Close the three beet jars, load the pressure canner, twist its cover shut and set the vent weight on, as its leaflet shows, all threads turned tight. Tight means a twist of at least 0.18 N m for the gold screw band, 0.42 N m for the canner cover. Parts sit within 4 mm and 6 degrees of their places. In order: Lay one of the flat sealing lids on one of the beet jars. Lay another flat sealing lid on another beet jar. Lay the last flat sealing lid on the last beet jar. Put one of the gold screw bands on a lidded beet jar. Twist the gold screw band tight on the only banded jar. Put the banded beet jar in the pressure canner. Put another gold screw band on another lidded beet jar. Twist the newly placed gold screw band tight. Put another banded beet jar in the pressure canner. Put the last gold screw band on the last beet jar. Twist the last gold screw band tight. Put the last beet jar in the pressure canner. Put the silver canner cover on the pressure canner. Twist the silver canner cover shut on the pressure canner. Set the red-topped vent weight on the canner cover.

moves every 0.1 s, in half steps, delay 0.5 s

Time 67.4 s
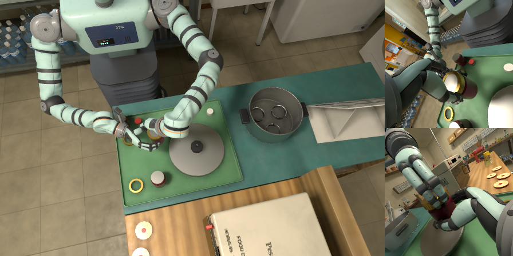C567 R471733341594521527528500404051t513507604i518571605m503572605e359746382 L472722341500600500592499462051t512492604i518429605m503429605e521688395

Lt500495500i500503500m500502500
Lt500501500i500499500m500499500
L499496503t500501500i500498500m500498500
Lt500501500i500498500m500498500
Lt500502500i500498500m500498500
Lt500506500i500495500m500495500
Li500494500m500494500
Li500497500m500496500
Rt504535492m501487498 Lt500501500
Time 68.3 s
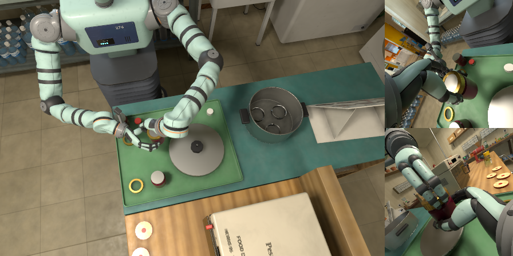C567 R471733341594521528528500404051t512507604i517571605m503572605e359746382 L472722342501600500592499462055t512495604i518427605m503427606e521688395

L499498503500498500500
L497498504500488500500
L497496504500474500500e514518508
L499496503500458500500
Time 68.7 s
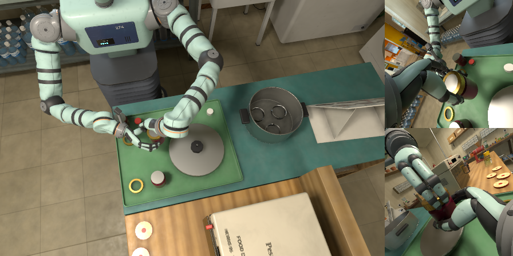C567 R471733341594521528528500404051t511508604i517571605m503572605e359746382 L472722342501600500592499462064t512499604i518422606m503423606e521688395

L499496503500444500500
L499496503500430500500
L499496503500420500500
L499496503499410498500
